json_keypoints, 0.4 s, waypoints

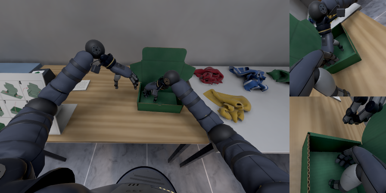R 553 36 803, -2 -3 -100, 53 85 -4, 45, tips 15 17 125, 21 77 125, 4 77 125, -13 78 122, -27 80 109. L 522 170 911, 0 2 -100, -18 98 2, 86, tips 15 3 124, 21 -98 126, 4 -97 126, -13 -97 122, -27 -97 106. Base. Head 8 49. Camera 128 13 1302, 65 9 -75, 14 -99 0
{"right": {"points": [555.3, 39.4, 922.8, 535.3, 8.1, 804.2, 570.0, 63.4, 801.7], "thumb": [14.8, 17.0, 124.8], "index": [21.3, 77.5, 125.5], "middle": [4.0, 77.2, 124.9], "ring": [-12.5, 77.7, 121.6], "little": [-27.5, 79.7, 109.1]}, "left": {"points": [522.2, 167.7, 1031.2, 512.1, 222.4, 912.5, 531.1, 118.4, 910.0], "thumb": [15.1, 3.4, 124.3], "index": [21.1, -97.9, 125.6], "middle": [3.7, -96.7, 125.6], "ring": [-12.7, -97.3, 121.5], "little": [-27.3, -96.6, 106.3]}, "base": [0.0, 0.0, 0.000], "head": [0.141, 0.851]}

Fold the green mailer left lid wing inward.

{"right": {"points": [554.3, 38.3, 903.1, 534.8, 7.4, 784.3, 569.3, 62.5, 782.1], "thumb": [15.0, 16.9, 124.8], "index": [21.3, 76.9, 124.7], "middle": [4.0, 78.1, 125.2], "ring": [-12.6, 77.3, 121.5], "little": [-27.7, 79.4, 108.8]}, "left": {"points": [546.5, 232.5, 1056.2, 523.7, 285.6, 937.4, 567.4, 184.1, 935.0], "thumb": [15.2, 6.0, 124.0], "index": [21.0, -99.8, 125.4], "middle": [3.8, -100.4, 125.5], "ring": [-12.6, -100.7, 121.5], "little": [-27.8, -99.7, 104.9]}, "base": [0.1, 0.0, -0.001], "head": [0.138, 0.851]}
